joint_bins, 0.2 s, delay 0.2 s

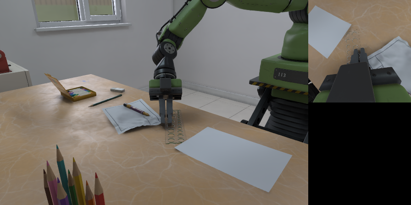R joints 42 74 -6 74 -54 20 -64, 499 -181 18, 48 50 -72, 72 -70 0, 6. Torso joints 179. Camera 901 219 294, -62 -69 -36, -74 68 -3

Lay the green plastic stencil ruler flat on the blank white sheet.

127 124 127 139 131 117 128 14 128
